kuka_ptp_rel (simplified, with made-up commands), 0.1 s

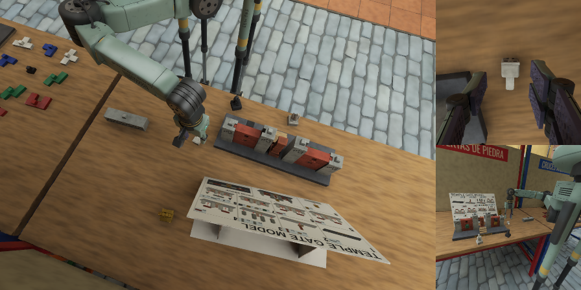R joints 41 97 -84 116 -77 92 83, 624 133 76, -7 1 -100, -13 -99 0, 45. Torso joints 616. Base. Camera 891 274 761, -36 -8 -93, -34 94 5

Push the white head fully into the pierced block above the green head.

PTP_REL {A1 -0.08, A2 -0.33, A3 -0.58, A4 -0.07, A5 -0.54, A6 -0.36, A7 -0.09}
